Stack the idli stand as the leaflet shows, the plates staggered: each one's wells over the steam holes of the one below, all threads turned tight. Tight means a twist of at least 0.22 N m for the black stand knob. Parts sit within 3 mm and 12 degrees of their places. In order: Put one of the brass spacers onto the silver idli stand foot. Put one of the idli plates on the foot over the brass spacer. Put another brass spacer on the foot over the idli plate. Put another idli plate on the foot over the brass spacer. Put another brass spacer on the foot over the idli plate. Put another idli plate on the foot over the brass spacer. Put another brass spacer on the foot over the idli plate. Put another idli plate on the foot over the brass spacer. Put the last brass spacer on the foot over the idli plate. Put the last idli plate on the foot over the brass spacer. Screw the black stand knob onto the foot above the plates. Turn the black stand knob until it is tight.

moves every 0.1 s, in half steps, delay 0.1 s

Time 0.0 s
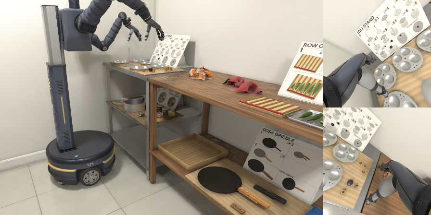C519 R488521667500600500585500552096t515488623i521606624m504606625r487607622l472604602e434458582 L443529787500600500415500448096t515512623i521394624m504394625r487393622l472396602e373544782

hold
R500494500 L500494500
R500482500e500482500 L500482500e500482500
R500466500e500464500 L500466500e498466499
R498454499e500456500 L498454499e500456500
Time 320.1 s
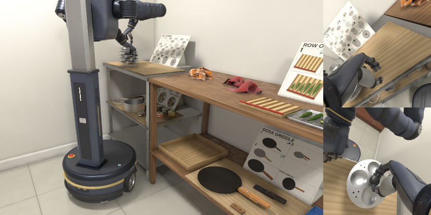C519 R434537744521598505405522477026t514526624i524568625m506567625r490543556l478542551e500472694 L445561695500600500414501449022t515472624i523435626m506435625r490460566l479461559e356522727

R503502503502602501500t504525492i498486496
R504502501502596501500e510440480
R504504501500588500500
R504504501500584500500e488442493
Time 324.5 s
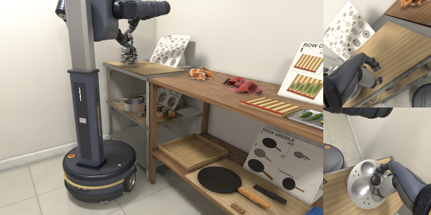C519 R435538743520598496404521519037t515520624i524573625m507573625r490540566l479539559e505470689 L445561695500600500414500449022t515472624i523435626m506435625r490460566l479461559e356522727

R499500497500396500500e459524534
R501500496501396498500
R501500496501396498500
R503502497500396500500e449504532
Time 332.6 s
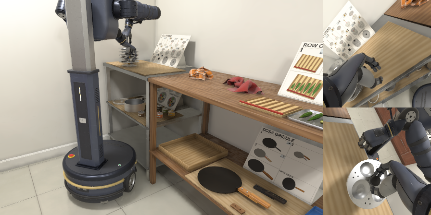C519 R434538743505598521474522406037t515521624i524573625m507573625r490540566l479539559e488477702 L445561695500600500414501449022t515472624i523435626m506435625r490460566l479461559e356521728

R502500501499438497500
R502500501500466500500
R502500501500488500500
hold
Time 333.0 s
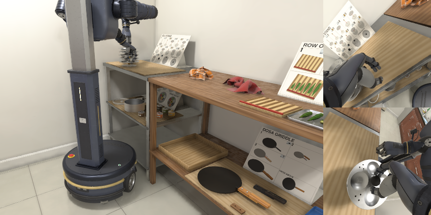C519 R434538743496598521520521404037t515521624i524573625m507573625r490540566l479539559e484476704 L445561695500600500414500449022t515472624i523435626m506435625r490460566l479461559e356521728

hold
R498500499500502500500t500504500i500496500m500496500
Rt500505500i500495500
R500500500500504500500i500495500m500496500
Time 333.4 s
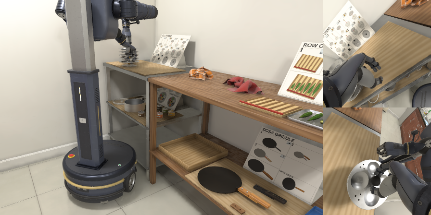C519 R435538743496598521521521405035t515521624i524573625m507572625r490540566l479539559e483476704 L445561695500600500414500449022t515472624i523435626m506435625r490460566l479461559e356521728

R500498500500510500500t500499500i500495500m500496500
R500498500500526500500t500506499i500497499m500498499e506494496
R498500499500544500500t502522494i499490497m499491497r500501498l500500498
R496500500500570500500t504536486i498484494m499484493r500500497
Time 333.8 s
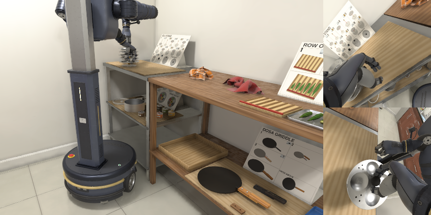C519 R435538743498598521511521403030t515523624i524568626m507569625r490540566l479539559e484476703 L445561695500600500414501449022t515472624i523435626m506435625r490460566l479461559e356522728

R496500500502594501500t505539483i497482494m499481492r500500497l501500497e535510486
R496498500502602501500t504533487i497484495m499483493r500500497
R496498500502604501500r500500497l501501498e545500477
R495498502502604501500m499484494r500500497l500500498
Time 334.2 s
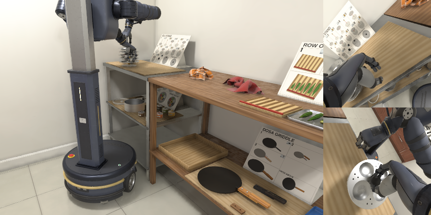C519 R435538743511598518450521416026t515526624i524567625m506568625r490540563l479540556e490478700 L446561695500600500414501449022t515472624i523435626m506435625r490460566l479461559e356522728

R497498503502604501500t504531489i498485496m500485495r500500497l500500498e549488467
R497500503502604501500t503529490i498486496m500486495l500500498
R496498505500604500500t503527490m500487495r500501497l500501498e540474468
R499500504500602500500t503526491i498488496m500488495l500501498
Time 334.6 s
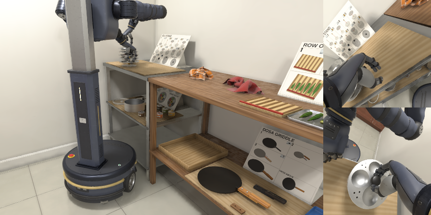C519 R434538743521598505405521477026t515526624i524567625m506568625r490540559l479540554e501476694 L445561695500600500414500449022t515472624i523435626m506435625r490460566l479461559e356522728

R500500504502600501500t502524492i499489497m500489496
R500498504502596501500r500501499l500501499e516456480
R500498504500590500500l500501499
R500500504500588500500i498489497r499501499
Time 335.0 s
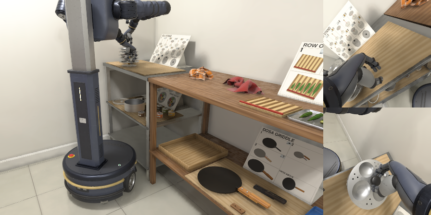C519 R434538743518598490415521549026t515526624i524567625m506568625r490541557l478541552e506468688 L445561695500600500414501449022t515472624i523435626m506435625r490460566l479461559e356522728

R501500503500588500500
R501500503500588500500e489484506
R503500503500594500500m500488496r500502499
R504500501500600500500t504527491i498488496m500487495
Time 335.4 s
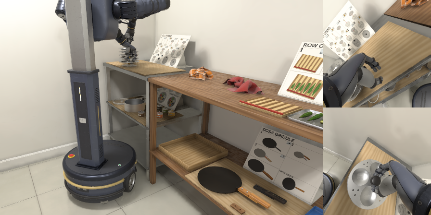C519 R434538743508598481463520591026t514526624i524567625m506568625r490542556l478542551e505462688 L445561695500600500414501449022t515472624i523435626m506435625r490460566l479461559e356522728

R504500501498602499500e461488528
R504500501498604499500i498487496
R503498499498606499500i498488497
R503498499498606499500e449500532
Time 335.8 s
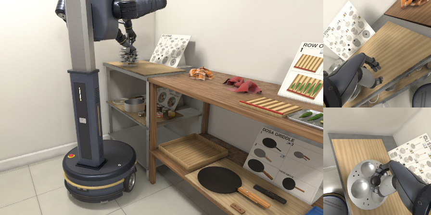C519 R435538744492598481537520591026t515526624i524566625m506568625r490543556l478542551e498460694 L445561695500600500414501449022t515472624i523435626m506435625r490460566l479461559e356522728

R503500497498604499500
R501500496498604499500e453508527
R501500496498606499500t504525492m500488496
R501500496500602500500
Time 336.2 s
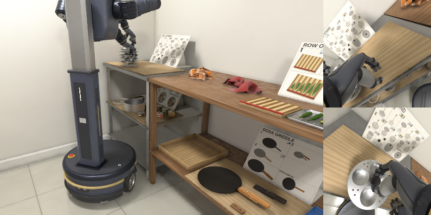C519 R435538743481598493591520537026t515526624i524567625m506568625r490543556l478542551e488461700 L445561695500600500414500449022t515472624i523435626m506435625r490460566l479461559e356522728

R500500496499584502500e475514514
R499500497499564502500t504524493i498489497m500489496
R499500497497536501500m500488496
hold
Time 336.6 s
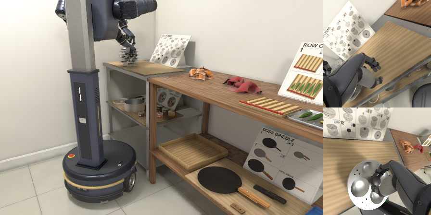C519 R435538743481598506595520475026t515526624i524567625m506568625r490543556l478542551e482464703 L445561695500600500414501449022t515472624i523435626m506435625r490460566l479461559e356522728

Rm499489496
hold
hold
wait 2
R499500497
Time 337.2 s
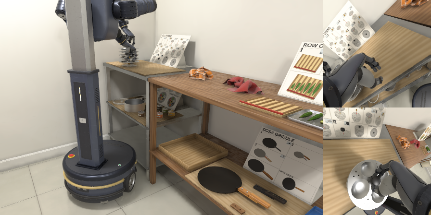C519 R435538743481598506593520470026t515526624i524567625m506568625r490543556l478542551e481465703 L445561695500600500414500449022t515472624i523435626m506435625r490460566l479461559e356522728

hold
hold
Rt501513497i499494498m500494498
R499500497502494501500t499500500i500499500m500499500
R500500500502474501500t500499500i500501500m500501500
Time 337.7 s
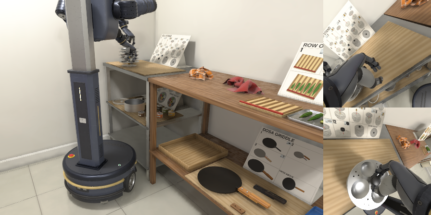C519 R435538743481598506593520471027t516525624i524567625m506568625r490543556l478542551e482465703 L445561695500600500414500449022t515472624i523435626m506435625r490460566l479461559e356522728

R499500502500452500500t500498500i500503500m500503500
R499500502500426500500t500497500i500504500m500504500
R499500504500406500500t499497500i500503500m500504500e528480483
R499500504500398500500t500497500i500502500m500502500
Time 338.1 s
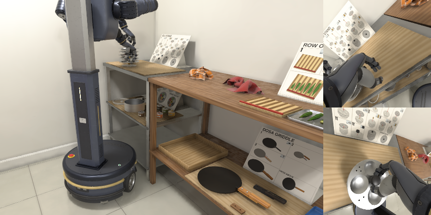C519 R435538743480598499598520505033t516523625i525571625m506571625r490543556l478542551e484463702 L445561695500600500414501449022t515472624i523435626m506435625r490460566l479461559e356522728

R499498502500396500500t500498500r500499502l500499501
R499498502500396500500i499501500r500498506l501498505e545490472
R497500501500396500500t499500500r500498504l500498504
R497500501500396500500r500498506l501499506
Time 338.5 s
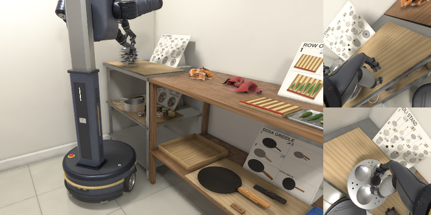C519 R435538743486598485565521573038t516520625i524573625m506573625r490542558l478541552e493460697 L445561695500600500414501449022t515472624i523435626m506435625r490460566l479461559e356522728

R496500500500398500500r500499505e544504470
R496498500500400500500r500499505l501499504
R496498500500400500500r500500502l500500502
R498500499499406502500r500500501l500500501e524512481
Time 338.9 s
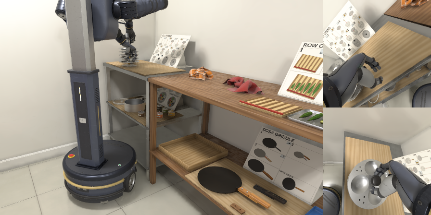C519 R434538743502598479494521598038t515520625i524573625m506573625r490540565l479539559e502461690 L445561695500600500414501449022t515472624i523435626m506435625r490460566l479461559e356522728

R498500499499412502500
R498500499500414500500
R496500499500412500500
R496500499499410502500e502552507
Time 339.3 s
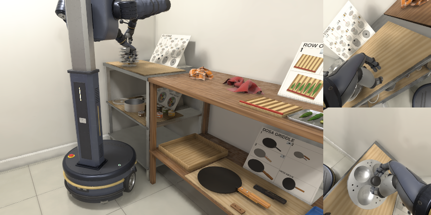C519 R434538743515598485433521571038t515520625i524573625m506573625r490540566l479539560e506465688 L445561695500600500414500449022t515472624i523435626m506435625r490460566l479461559e356522728

R499500497500404500500
R501502496500398500500
R500500496500396500500
R500500496500396500500
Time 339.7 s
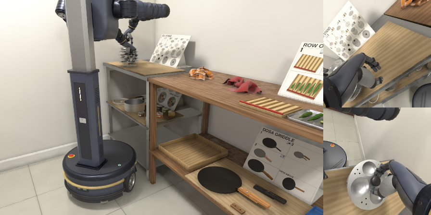C519 R434538743521598499403521508038t515520625i524573625m506573625r490540566l479539560e504475691 L445561695500600500414500449022t515472624i523435626m506435625r490460566l479461559e356521728

R501500496500396500500
R501500496500396500500e450504534
R503500497501394498500
R503500499501394498500e450484530
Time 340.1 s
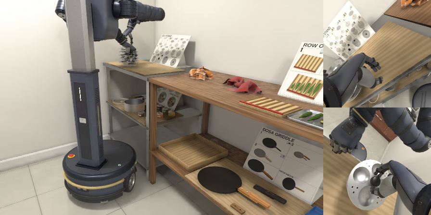C519 R434538743515598514426521436038t515520625i524573625m506573625r490540566l479539560e495479697 L445561695500600500414500449022t515472624i523435626m506435625r490460566l479461559e356522728

R503500499499396497500
R504498500501402498500e460486521
R504500501501418498500
R502500501501440498500
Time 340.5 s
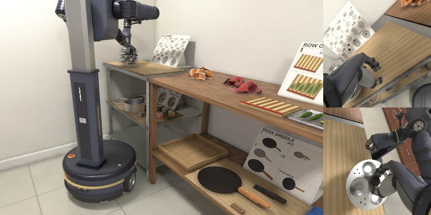C519 R434538743501598521493521402038t515520625i524573625m506573625r490540566l479539560e486477703 L445561695500600500414501449022t515472624i523435626m506435625r490460566l479461559e356522728

R502500501500468500500
hold
R500500500
hold
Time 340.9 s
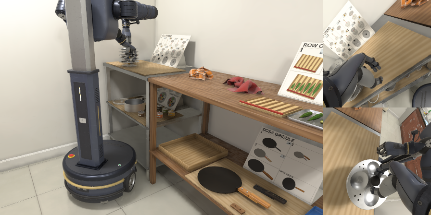C519 R434538743495598521521521405038t515520625i524573625m506573625r490540566l479539560e484476704 L445561695500600500414501449022t515472624i523435626m506435625r490460566l479461559e356522728

Rt500506500i500495500m500495500
hold
R500500500500502500500t500506500i500495500
R500500500500504500500t500500499i500495500m500495500
R500500500500510500500t501516496i499492498m500494498r500500499l500500499
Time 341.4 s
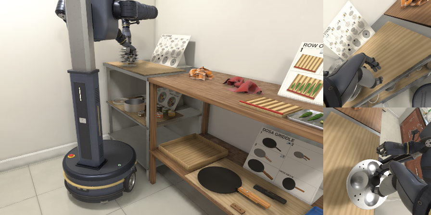C519 R434538743496598521520521404030t515524625i524569626m506569625r490540566l479539560e483476704 L445561695500600500414501449022t515472624i523435626m506435625r490460566l479461559e356522728

R500500500500528500500t503531489i498486495m500487494r500500497l501500497e505498498
R498500499500548500500t505540483i498482493m500484492
R496498499500574500500t506538484r500500497
R496498499500594500500t506538484i497482494r500500497l501500498e534506485
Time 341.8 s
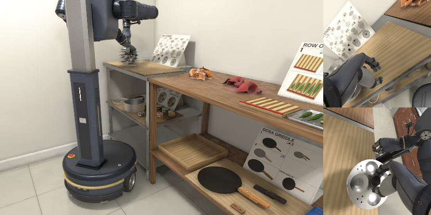C519 R434538743500598521500521402026t514526624i524567625m506566624r490540563l479539557e485477703 L445561695500600500414501449022t515472624i523435626m506435625r490460566l479461559e356522728

R498498499500602500500t506537485m499485494l500500498
R498498499502604501500t506534487i497484495m499486495r500500497l500500498e548498476
R497500501502604501500t506530489i498486496m499488496l500500498
R497500501502604501500t505527491i498488497m500490496r500501497l500501498
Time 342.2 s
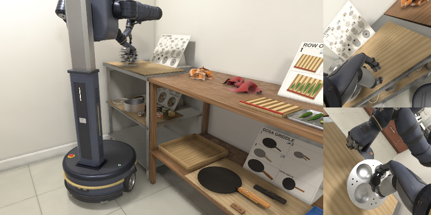C519 R434538743515598515433521429025t514526624i524567625m506566624r490540560l479539555e493478699 L445561695500600500414500449022t515472624i523435626m506435625r490460566l479461559e356522728

R497498501502604501500t505524493i497489497m500491497l500501498e547484467
R497500501502604501500t505522493i498490497m500492497l500501498
R499500502502602501500t505520494r500501499e535470471
R500500500500600500500i498491498m500493498l500501499
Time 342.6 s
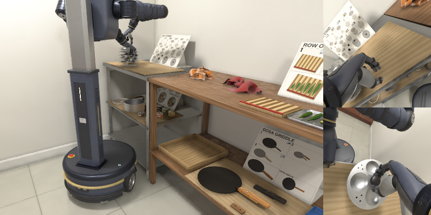C519 R434538743521598500402521498026t515525624i524567625m506567624r490541558l478540552e503475692 L445561695500600500414500449022t515472624i523435626m506435625r490460566l479461559e356522728

R500500500500594500500t504523493i498489497m500491497r499501499
R500500500503588499500t504527491i498486496m500489496r499501499e504452489
R500500500503588499500t504529490m500488496
R498500499501588498500t505529490r500501499e492484503
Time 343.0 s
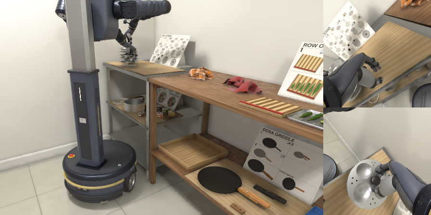C519 R435538744516598486426521564026t515526624i524568625m506567625r490542556l478541551e506466688 L446561695500600500414500449022t515472624i523435626m506435625r490460566l479461559e356522728

R500500500500588500500i497486496
R500500500500594500500
R500500500501602498500t505527491i497487496m499489496
R500500500499604497500t505526491
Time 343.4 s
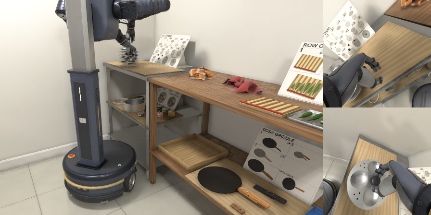C519 R435538743503598479483521596026t515526624i524567625m506567625r490543556l478541551e504464689 L446561695500600500414500449022t515472624i523435626m506435625r490460566l479461559e356522728

R500500500499604497500
R501500498501604498500t505525492i498487496m500490496e450498534
R501500498501604498500
R501500498499604497500e447498531
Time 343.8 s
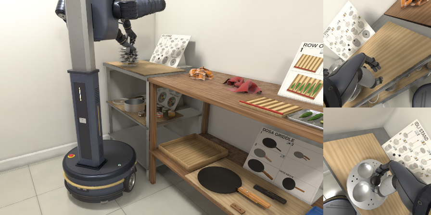C519 R435539743487598484557521579026t515526624i523568625m505566625r490543556l478541551e496463695 L445561695500600500414500449022t515472624i523435626m506435625r490460566l479461559e356522728

R501500498498604499500e449496527
R501500498498606499500
R499498497498600499500t504526491
R499498497498580499500
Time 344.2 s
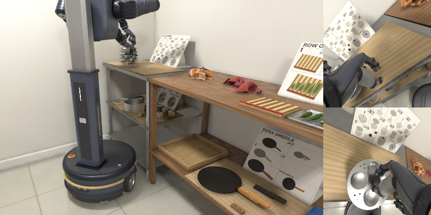C519 R435539743479598500598521504026t516526624i523568625m505566624r490543556l478541551e484466702 L445561695500600500414501449022t515472624i523435626m506435625r490460566l479461559e356522728

R500500500500556500500e484504507
R500498500500528500500t504528490i498486496m500489496
R500498500500508500500
hold
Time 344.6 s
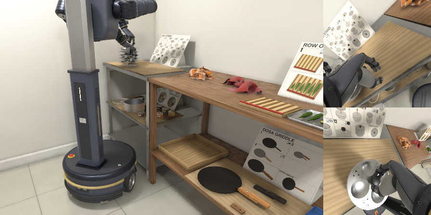C519 R435539743480598507593521471026t515526624i523568625m505566624r490543556l478541551e482466703 L445561695500600500414500449022t515472624i523435626m506435625r490460566l479461559e356522728

R502498501500500500500
Rt502519495i499490498m500493498
R500500500500498500500t500505499i500498499m500498499
R502500501500490500500t500499500i500501500m500501500
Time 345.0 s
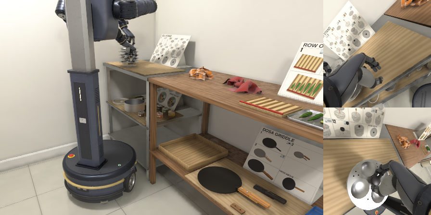C519 R435539743481598506593520470026t515526624i523568625m505567625r490543556l478541551e482466703 L445561695500600500414501449022t515472624i523435626m506435625r490460566l479461559e356522728

R501500503500472500500t500498500i500502500m500502500
R501500503500448500500t500497500i500503500m500503500
R500500504499422502500t500497500i500504500m500504500
R499500502499406502500i500502500
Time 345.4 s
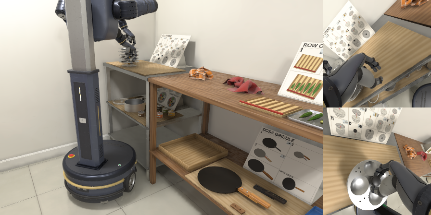C519 R435539743480598500598520499033t515522624i524571625m505570625r490543556l478541551e483465703 L445561695500600500414501449022t515472624i523435626m506435625r490460566l479461559e356522728

R499498502500400500500t500498500r500499502l500500502e536484479
R497498501500398500500m501501500r500499504
R497500503500398500500l501498505e542490473
R497502503500398500500r500499506l500499503
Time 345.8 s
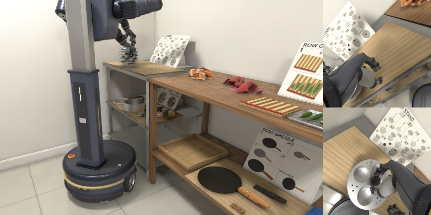C519 R435538743485598485571521568037t515520624i524572625m506572625r490542559l478541553e491463698 L445561695500600500414501449022t515472624i523435626m506435625r490460566l479461559e356522728

R496500500500398500500l501497504e546500469
R496500499500398500500i500501500r500499505l501499503
R496498499499398502500t500501500r500500502e539504470
R496500499499400502500r500500502l500500502
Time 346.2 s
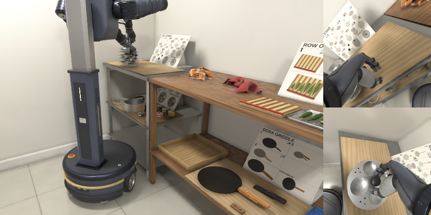C519 R434538743502598479493521597037t515520624i524573625m506572625r490540565l479539558e503463690 L445561695500600500414500449022t515472624i523435626m506435625r490460566l479461559e356522728

R498500499500404500500l500500501
R496500499499410502500
R498500499499412502500e508520497
R499500497500410500500
